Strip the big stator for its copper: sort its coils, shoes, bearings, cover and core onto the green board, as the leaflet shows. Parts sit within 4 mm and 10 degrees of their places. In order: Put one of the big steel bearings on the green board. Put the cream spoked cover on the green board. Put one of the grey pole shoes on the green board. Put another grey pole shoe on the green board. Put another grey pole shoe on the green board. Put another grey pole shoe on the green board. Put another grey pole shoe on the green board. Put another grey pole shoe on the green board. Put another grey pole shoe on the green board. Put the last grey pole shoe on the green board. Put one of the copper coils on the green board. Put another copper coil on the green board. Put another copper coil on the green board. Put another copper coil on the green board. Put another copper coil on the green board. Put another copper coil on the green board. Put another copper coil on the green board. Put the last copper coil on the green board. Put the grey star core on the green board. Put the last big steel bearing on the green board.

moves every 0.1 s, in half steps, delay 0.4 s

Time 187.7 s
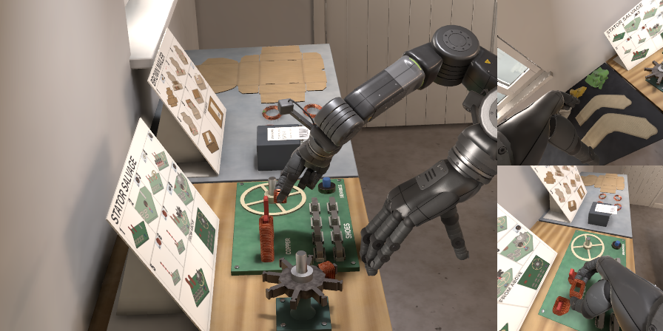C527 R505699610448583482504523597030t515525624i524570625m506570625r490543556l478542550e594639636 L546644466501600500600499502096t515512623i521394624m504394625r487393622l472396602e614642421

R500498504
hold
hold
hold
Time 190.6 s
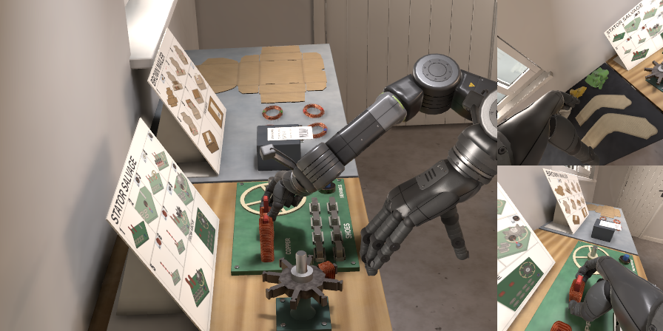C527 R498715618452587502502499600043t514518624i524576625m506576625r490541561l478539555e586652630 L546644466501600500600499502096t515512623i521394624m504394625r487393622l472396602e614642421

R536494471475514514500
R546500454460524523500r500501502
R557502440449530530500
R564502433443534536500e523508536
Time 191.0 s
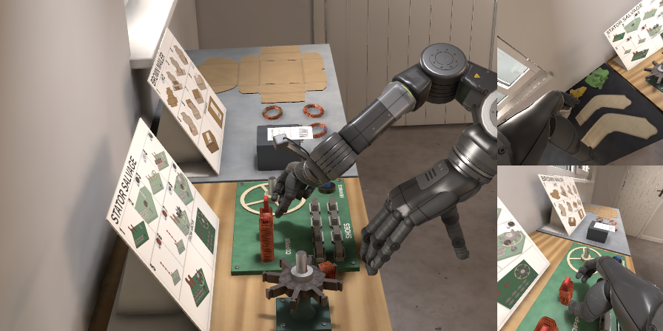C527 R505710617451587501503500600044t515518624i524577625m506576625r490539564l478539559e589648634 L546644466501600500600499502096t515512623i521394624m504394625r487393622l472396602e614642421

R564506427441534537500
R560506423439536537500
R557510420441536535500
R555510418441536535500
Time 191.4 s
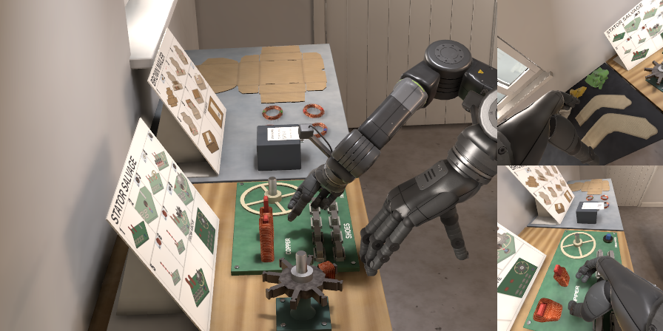C527 R513710608436576489516527595045t515517624i524577625m506576625r490540566l479539559e593648640 L546644466501600500600499502096t515512623i521394624m504394625r487393622l472396602e613642421

R557510416439534537500
R557510416439534537500e483534491
R553510416439534537500e472536476
R549510414441536537500
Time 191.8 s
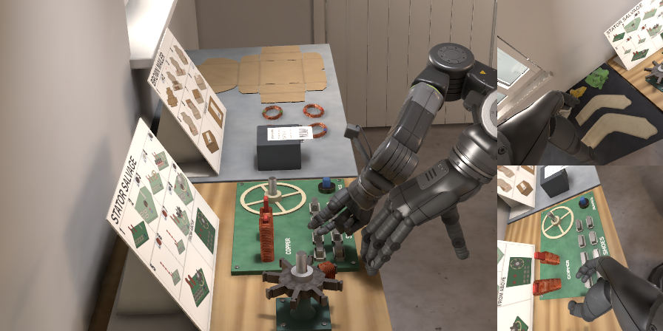C527 R523711593417552481524565572045t515517624i524577625m506576625r490540566l479539559e596651645 L546644466501600500600499502096t515512623i521394624m504394625r487393622l472396602e614642421

R537510413443534536500
R519512411449530532500
R504512420460522525500
R497508438475514516500e467528437
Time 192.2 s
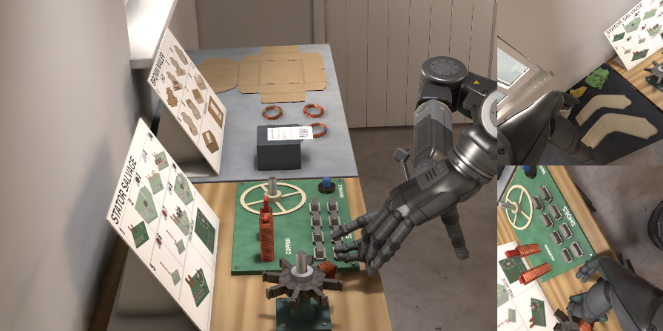C527 R533712577403522487517592535045t515517624i524577625m506576625r490540566l479539559e592658643 L546644466501600500600499502096t515512623i521394624m504394625r487393622l472396602e613642421

R495502463487506507500
hold
R500500498
hold
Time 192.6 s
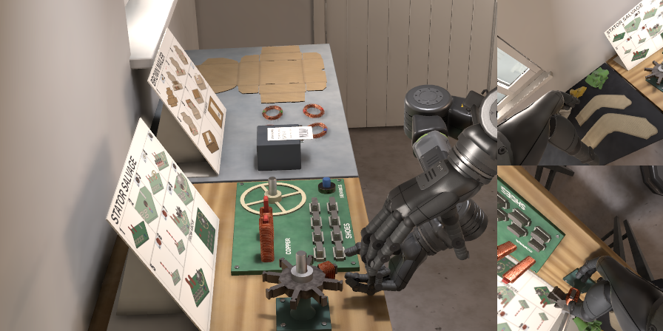C527 R536713562400503500503600506045t515517624i524577625m506576625r490540566l479539559e583668631 L546644466501600500600499502096t515512623i521394624m504394625r487393622l472396602e613642421

hold
R498498504
R490498503
R477498506500498500500
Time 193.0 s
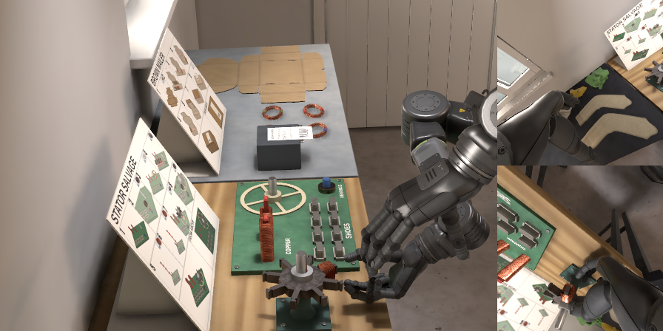C527 R535714558400500503500600500045t515517624i524577625m506576625r490540566l479539559e581669626 L546644466501600500600499502096t515512623i521394624m504394625r487393622l472396602e613642421

R467498505
R461498505
R464498503t500502500i500498500m500498500
R472498502t500508500i500492500m500492500
R484498501t500505500i500494500m500495500
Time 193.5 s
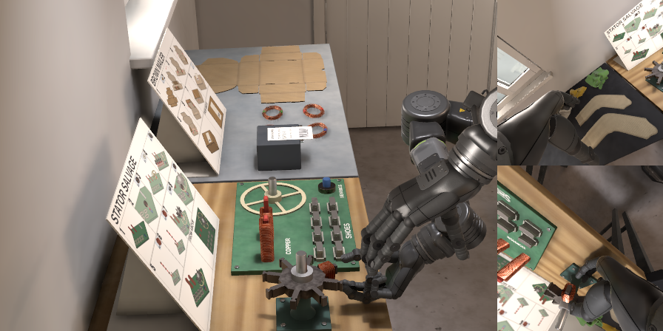C527 R533714558400500503500600500045t515517624i524577625m506576625r490540566l479539559e581669627 L546644466501600500600499502096t515512623i521394624m504394625r487393622l472396602e613642421

Rt500506500i500498500m500498500r500500499
R500498502t501512498i499496499m500497499r500500497l500501498
Rt501519495i499493498m500493497l501500497
Rt501518495i499492498m500493498r500500497l501501497
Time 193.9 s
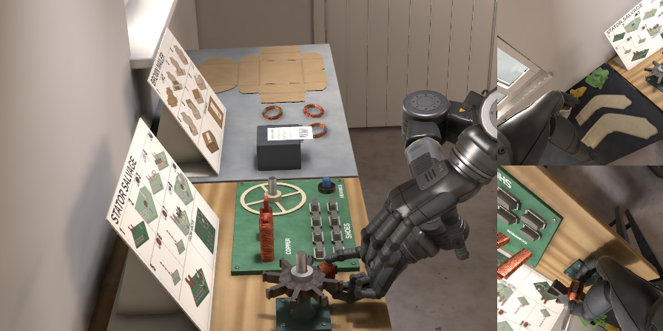C527 R527714558400500502500600500043t515518624i524576625m506575625r490540566l479539559e581670627 L546644466501600500600499502096t515512623i521394624m504394625r487393622l472396602e613642421

Rt501519495i499491498m500492498r500500497l501501498
R508500505r500500497l501501498
R513500509r500500497l500500498
R523500514r500500497l500500498
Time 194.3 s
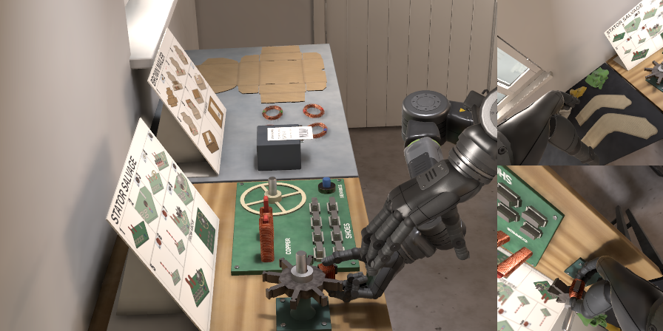C527 R525714558400500502500600500031t515525624i523570625m506570624r490540564l479539557e581670627 L546644466501600500600499502096t515512623i521394624m504394625r487393622l472396602e613642421

R533500519l500500498e509496517
R540500521r500501497l500501498e509494517
R540498523
R534498521
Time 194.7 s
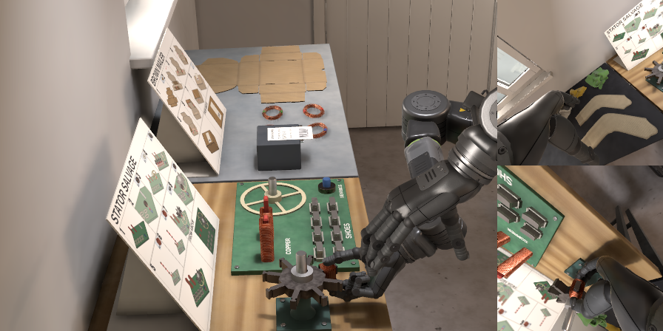C527 R526714559400500502500600500030t515525624i523570625m506569624r490540560l479540555e581670628 L546644466501600500600499502096t515512623i521394624m504394625r487393622l472396602e613642421

R523498518502500500500t502519495r499501499l500501499
R510492523508494497500
R499486534519488489500
R484478551534480481500r500502499
